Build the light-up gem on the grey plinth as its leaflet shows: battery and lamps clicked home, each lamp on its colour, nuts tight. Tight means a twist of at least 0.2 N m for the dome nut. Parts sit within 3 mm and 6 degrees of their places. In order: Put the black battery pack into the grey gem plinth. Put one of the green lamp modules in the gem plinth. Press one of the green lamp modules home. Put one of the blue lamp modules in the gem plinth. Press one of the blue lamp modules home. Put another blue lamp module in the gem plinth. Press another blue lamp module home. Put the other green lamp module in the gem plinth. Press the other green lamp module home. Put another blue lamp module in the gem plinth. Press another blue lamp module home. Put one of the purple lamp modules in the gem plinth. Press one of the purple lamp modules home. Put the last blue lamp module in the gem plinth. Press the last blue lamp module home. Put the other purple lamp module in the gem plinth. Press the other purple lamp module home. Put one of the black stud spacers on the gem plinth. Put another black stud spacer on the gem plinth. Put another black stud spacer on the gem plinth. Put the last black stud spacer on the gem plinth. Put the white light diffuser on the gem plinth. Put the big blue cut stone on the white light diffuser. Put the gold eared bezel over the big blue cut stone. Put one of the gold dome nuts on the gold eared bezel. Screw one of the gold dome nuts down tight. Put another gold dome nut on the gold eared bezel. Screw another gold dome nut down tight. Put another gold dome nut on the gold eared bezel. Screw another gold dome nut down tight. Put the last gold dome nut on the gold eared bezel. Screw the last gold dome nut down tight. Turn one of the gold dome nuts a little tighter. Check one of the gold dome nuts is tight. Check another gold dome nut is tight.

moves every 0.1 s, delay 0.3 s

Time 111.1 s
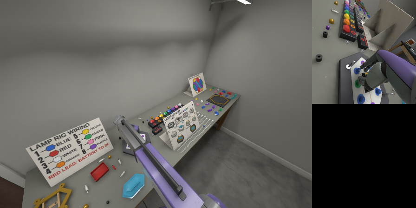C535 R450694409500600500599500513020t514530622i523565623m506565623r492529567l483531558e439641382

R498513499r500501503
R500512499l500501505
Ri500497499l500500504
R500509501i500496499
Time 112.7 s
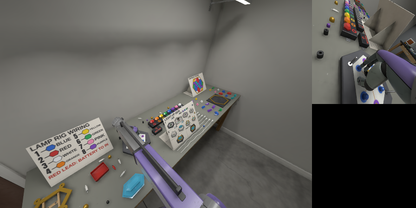C535 R448698409502600502599498512027t514527622i524571623m506568622r492531578l482532570e436645382

R502486500i500498500
R502488500i501505501
R501494499i501507501
hold
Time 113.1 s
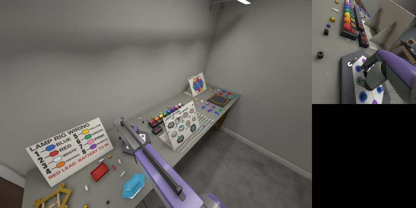C535 R449696409501600500599499513023t514527622i522562622m506568622r492531578l482532570e438642382

hold
hold
hold
hold
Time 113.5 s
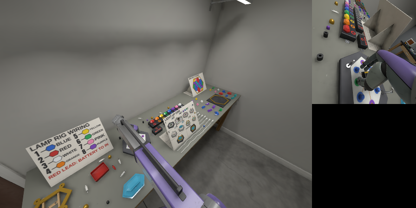C535 R449693409500600500599500513026t514527622i523568623m506568622r492531578l482532570e438640382

hold
R503493502500498500500
R505487506500495500500
R509483514500490501500
R512483521500485501500
R515485527500481500500
R515488529501479500500
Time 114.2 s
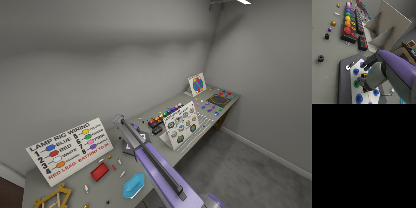C535 R450690410500600500599500517026t514527622i523568623m506568622r492531578l482532570e439638382

R514493531501479500500
R514496532501479500500
R513500533501479500500
R514502534501479500500
